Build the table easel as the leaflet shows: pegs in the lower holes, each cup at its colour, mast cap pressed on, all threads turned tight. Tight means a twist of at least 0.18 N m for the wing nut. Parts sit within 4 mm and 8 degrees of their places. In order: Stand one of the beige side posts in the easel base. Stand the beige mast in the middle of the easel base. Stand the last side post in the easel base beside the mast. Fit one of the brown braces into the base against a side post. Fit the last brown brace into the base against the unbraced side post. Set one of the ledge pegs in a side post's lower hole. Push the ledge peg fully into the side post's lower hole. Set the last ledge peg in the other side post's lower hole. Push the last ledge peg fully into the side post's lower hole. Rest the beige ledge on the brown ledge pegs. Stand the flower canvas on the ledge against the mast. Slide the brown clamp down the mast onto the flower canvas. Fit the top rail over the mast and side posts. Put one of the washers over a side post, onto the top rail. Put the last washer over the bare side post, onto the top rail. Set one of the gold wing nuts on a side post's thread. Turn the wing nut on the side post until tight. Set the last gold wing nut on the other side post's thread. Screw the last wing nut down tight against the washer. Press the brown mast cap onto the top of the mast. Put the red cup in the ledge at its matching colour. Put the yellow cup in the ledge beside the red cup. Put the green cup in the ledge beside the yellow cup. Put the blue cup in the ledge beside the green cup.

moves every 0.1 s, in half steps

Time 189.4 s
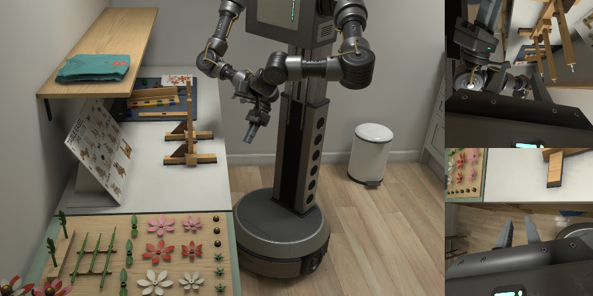C531 R529710614459577451461534586025e490656690 L522663614467559574406469484052e603611556

B500500569
B500500575
R503498500 L503500500 B500500579
B500500580
B500500582
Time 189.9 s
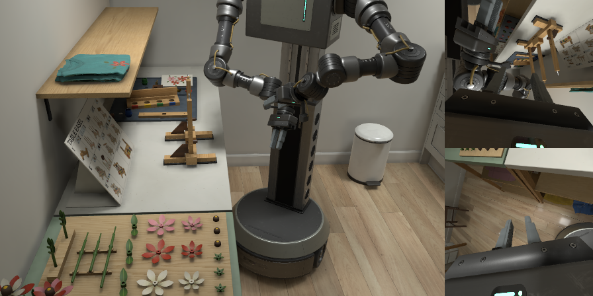C531 R557710603475577441439534571025e498656665 L551663601448559561415469457052e644611569

B500500581
B500500580
B500500577
B500500575
B500500570
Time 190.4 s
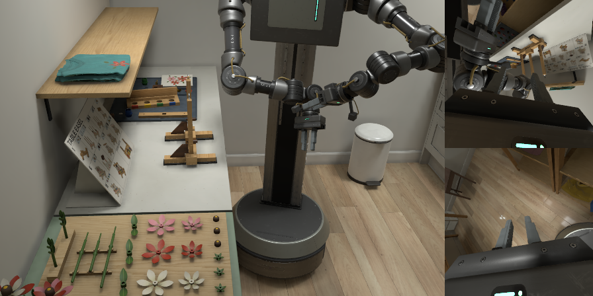C531 R585710601492577437422534552025e513656643 L580663597433559545429469436052e682611594

B500500565
B500500559
R497500500 B500500551
B500500543
L497500500 B500500535
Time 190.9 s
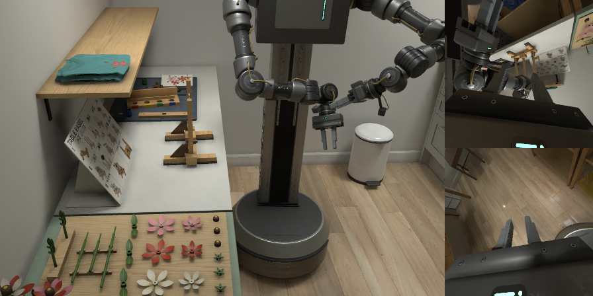C531 R608710605506577436412534533025e528656630 L604663600425559529445469422052e703611617

B500500526
L497500500 B500500517
R497500500 L494500499
B495500501
B485500499
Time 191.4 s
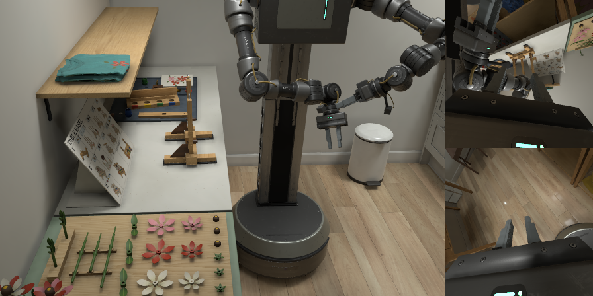C531 R612710607509577437411534530025e532656628 L608663601424559526449469420052e707611625

L500498503 B472500500
B462500500
B452500500
B445500500
B439500500
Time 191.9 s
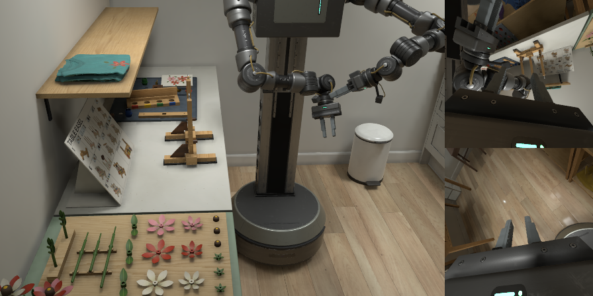C531 R611710632509577437411534530025e531656650 L607663627424559526449469420052e706611647

B437500500
B434500500
B436500501
B439500501
B446500500
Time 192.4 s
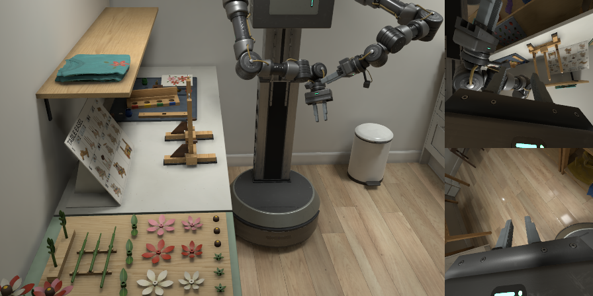C531 R610710666509577436411535529025e530656684 L605662661424559526449469420052e705611681

B454500500
B462500500
B473500500
B486500500
B495500499
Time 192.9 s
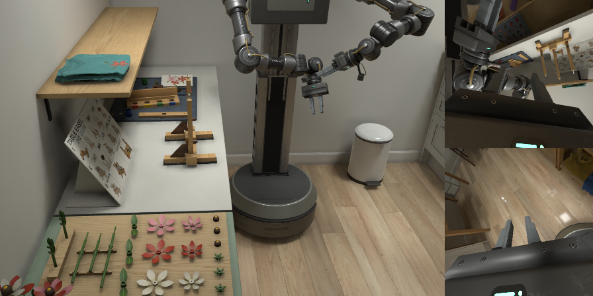C531 R609709682509577436411535529025e529656702 L605662677424559526449468420052e704611699

B500500495
B501500489
B501500483
B500500477
R497498502 L496498505500502500500 B500500471
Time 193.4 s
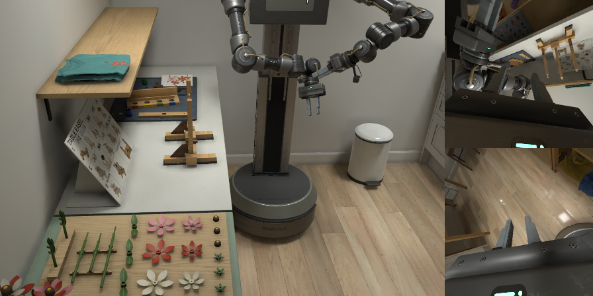C531 R603710679505577436413534535025e525656704 L599663674425559530444469423052e700611693

B500500465
B500500459
B500500454
R498500501 B500500449
L498498501 B500500444
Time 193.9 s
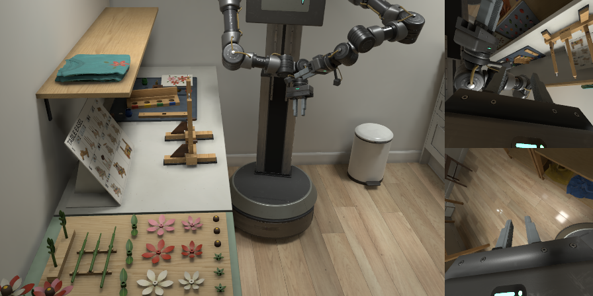C531 R585710676494577436420534549025e514656713 L580663672432559543431469434052e684611674

B500500441
B500500435
B500500432
B500500428
B500500426
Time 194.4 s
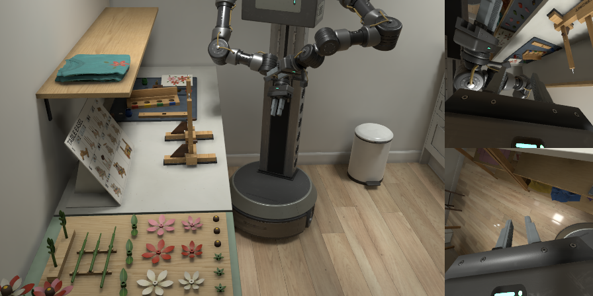C531 R559710677478577440435534568025e499656731 L552663674445559559417469454052e655611651

R498498501 B500500422
B500500421
R498500501 L498500501 B500500417
B500500418
B500500416
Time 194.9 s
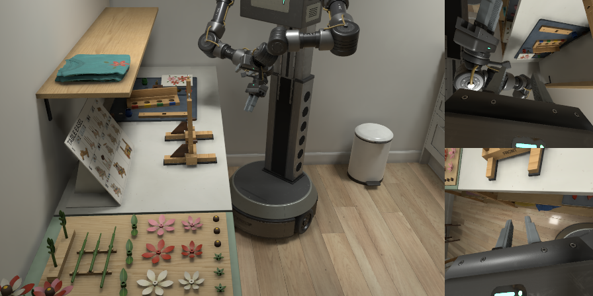C531 R528710688461577449458534584025e488656757 L521663687466559573407469481052e612611634

B500500414
B500500415
B500500415
B500500414
B500500416
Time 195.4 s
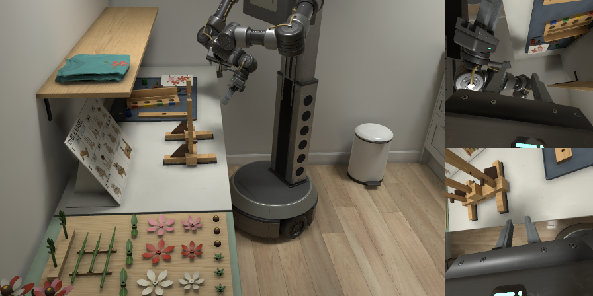C531 R501710708447577464487534593025e485656787 L495663710491559580406469512052e564611630

B500500417
B500500420
B500500421
B500500424
B500500427
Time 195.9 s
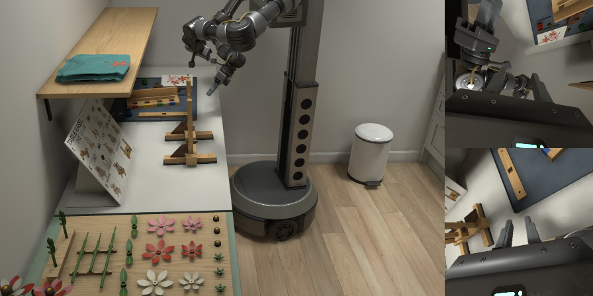C531 R483710734439577481515534593025e491656814 L477663737515559580413469539052e520611641

B500500432
B500500435
B500500440
B500500443
R502500499 L502500499 B500500448
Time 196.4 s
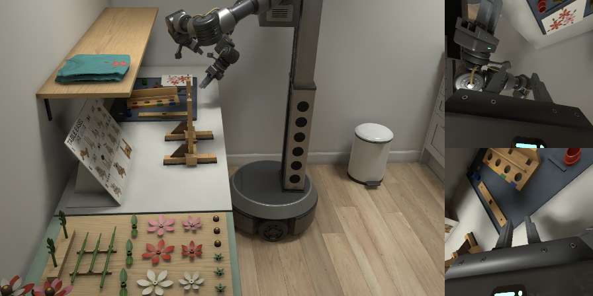C531 R475710757436577496536535587025e502656833 L470663761533559574425469558052e488611659

B500500455
B500500459
L502498499 B500500465
B500500471
B500500477
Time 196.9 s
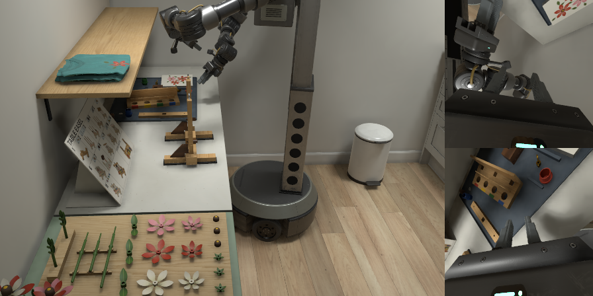C531 R473710771436577505548535581025e510656844 L469663776542559569433469568052e471611673

B500500483
R500498497 L500500497 B500500488
hold
hold
hold
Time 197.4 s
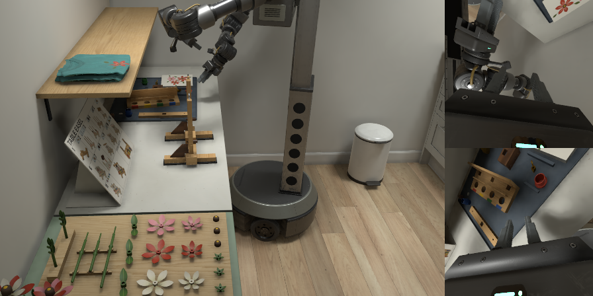C531 R473710773436577507550535579025e513656846 L469663779544559568435469570052e467611677

hold
hold
R503500510 L497502502500494500479
R505498524 L492504503500486497500
R510498543499502498500 L485508506501474494500
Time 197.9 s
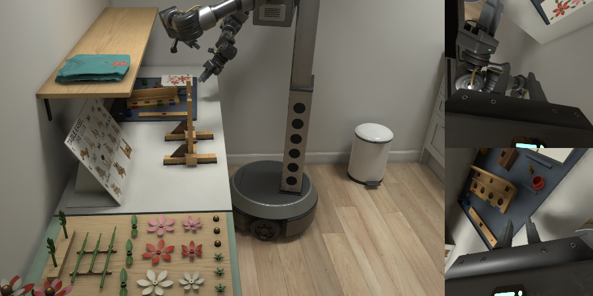C531 R474709776437577507550535579025e513656848 L468663779540558571430470565031e468612676

R514496562 L477512510500464493500
R520496585499502498500 L470516510501452492500
R522494599497502500500 L466516511500446490500
R525496602497504500500 L463520511500442490500
R522496591499502498500 L461520512502442489500
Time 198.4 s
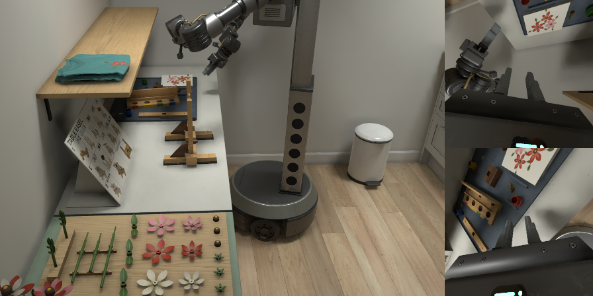C531 R479708799438578506552536577025e516655870 L459668782510556582407477527031e476620669

R515496566499502498500 L462520509502442489500
R509498541 L462520506500442490500
R505500519 L462520503500442490500
R502500506 L462520503502442489500e518534507
L462520503502442489500e514534515
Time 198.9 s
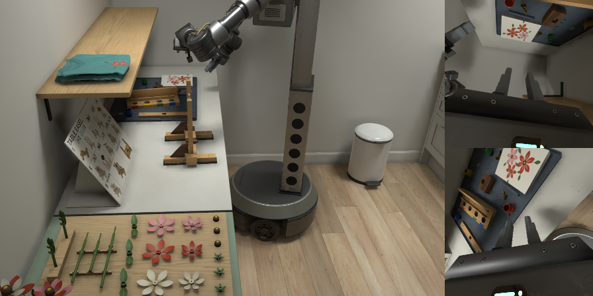C531 R481708807438578506553536577025e518653880 L449673783473557578404487476031e483629668

L465522504500442490500e511538524
L467524503498442491500e509542531
L470526500499442488500
L475530494496444485500
L478536491495444484500
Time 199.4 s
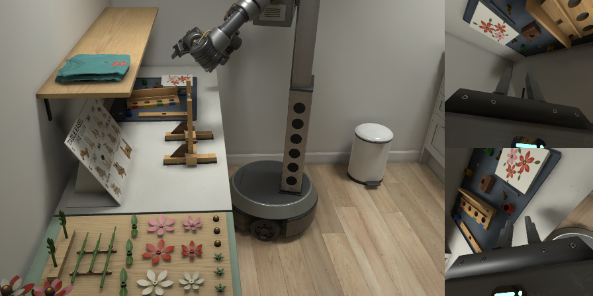C531 R481708807438578506553536577025e518653880 L441679783446562558425496434031e485639676

L484538489494446482500
L488542487493446480500
L488544484491448479500
L485548481492448476500
L482554473494452472500
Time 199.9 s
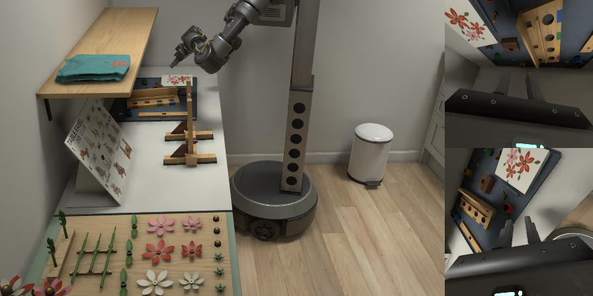C531 R481708807438578506553536577025e518653880 L437690780439575525463502407031e488652694

L478562464495454466500
L471568455494460459500
L467574450496464455500e533532606
L463582445498468451500e507508585
L462582443498470451500e471482557
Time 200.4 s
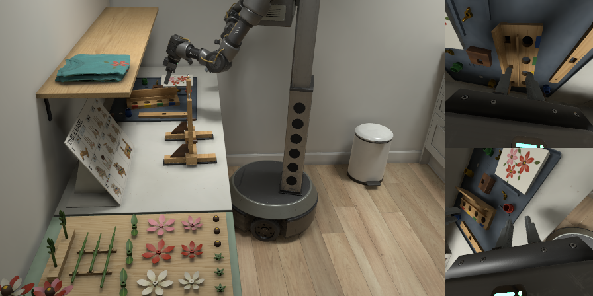C531 R481708807438578506553536577025e518653880 L428711767470595503503504400031e498664720

L462576446499472453500
L462566451501472454500
L471550462502478466500
L481530475500486480500
L490512487500494493500
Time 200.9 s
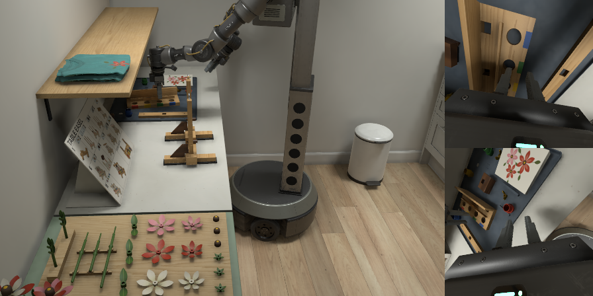C531 R481708807438578506553536577025e518653880 L421724757500600500523500403031e482652725

hold
L500498500500500500500
hold
hold
hold
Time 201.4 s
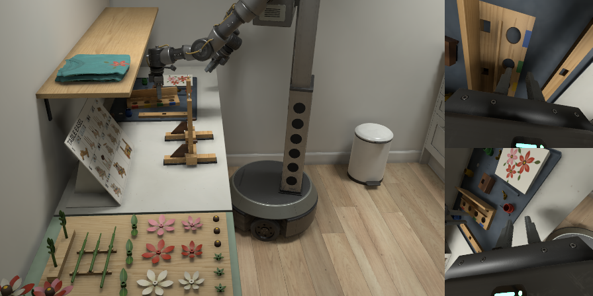C531 R481708807438578506553536577025e518653880 L421724756500600500523500403031e481651725

hold
L501500502
hold
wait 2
L500504500
L500508500
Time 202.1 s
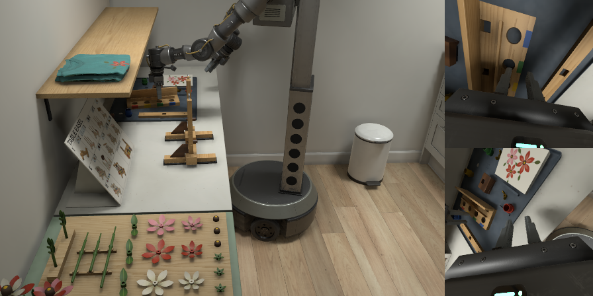C531 R481708807438578506553536577025e518653880 L421725757500600500523500403031e481651725

L501514502
L501522502
L498530501
L497536500
L500536500
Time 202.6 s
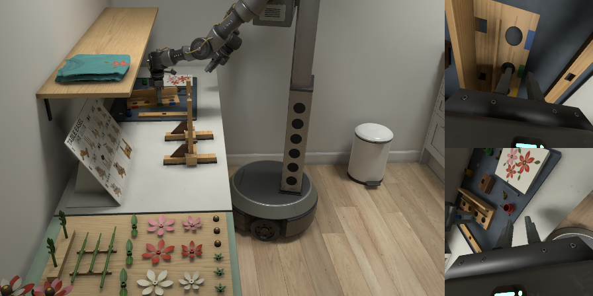C531 R481708807438578506553536577025e518653880 L421731757500600500523500403031e480650726

L502534499
L500524500
L500514500
L500506503
L501502502500500500478
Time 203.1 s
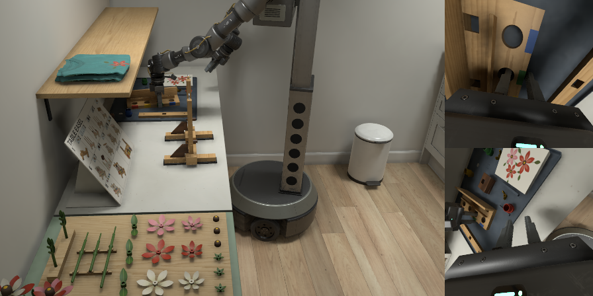C531 R481708807438578506553536577025e518653880 L421737757500600500523500403031e480649727

hold
hold
hold
hold
hold
L500492500
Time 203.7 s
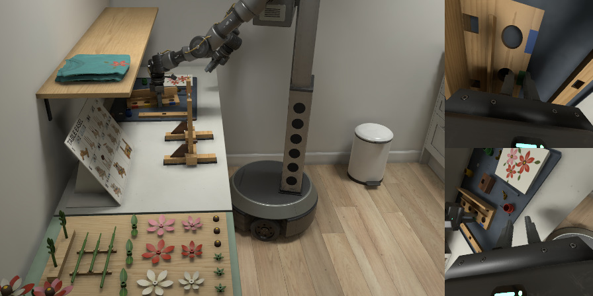C531 R481708807438578506553536577025e518653880 L421737757500600500523500403018e480649727

L500482500
L498462501
L498446501
L500434500
L500434500
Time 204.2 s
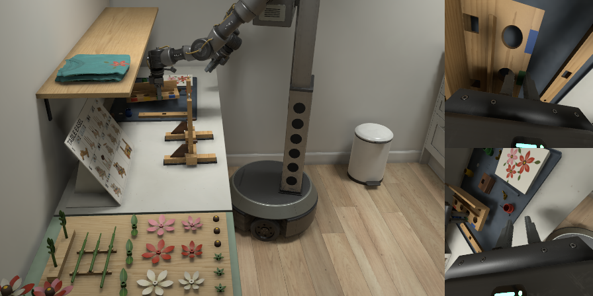C531 R481708807438578506553536577025e518653880 L421725757500600500523499403018e481651726

L498448501
L498466501
L500482500
hold
hold
hold
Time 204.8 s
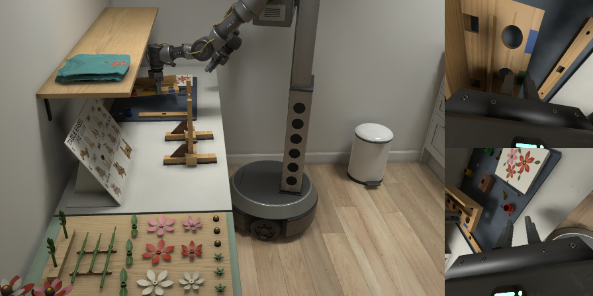C531 R481708807438578506553536577025e518653880 L421720757501600499523499403018e481651727

L498496501502502503500
L500498503504504505500
L498498504505512506500
L495500506506524511500
L490500510508536517500
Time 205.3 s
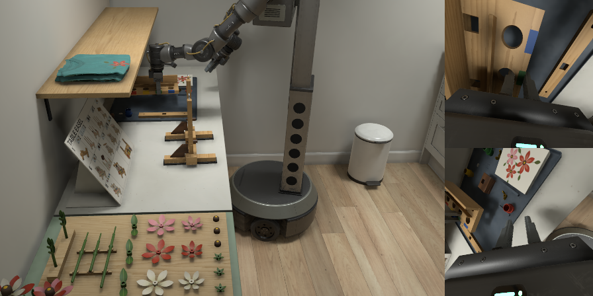C531 R481708807438578506553536577025e518653880 L420720758496600502513502401018e482652725

L491502514510546520500
L491500517510552523500e507506460
L489500516510552523500e507504457
L489500516511552522500
L494500515511552522500
